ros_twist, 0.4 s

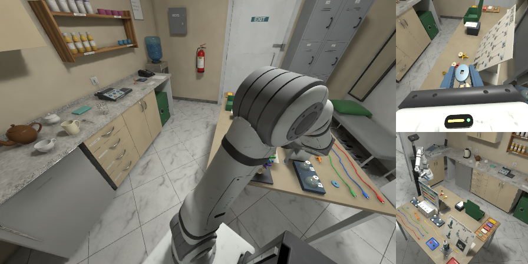R -9 -536 316, 60 -59 -55, -71 -71 -1, 32. Base. Head -52 39. Camera -24 82 743, 47 -61 -63, -79 -61 0

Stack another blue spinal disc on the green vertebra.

twist: {linear: {x: -0.014, y: 0.008, z: -0.096}, angular: {x: 0.00, y: 0.00, z: -0.04}}
gripper: {position: 0.000}
cmd_vel: {linear: {x: 0.000, y: 0.000}, angular: {z: 0.000}}
head: {pan: 0.00, tilt: 0.00}
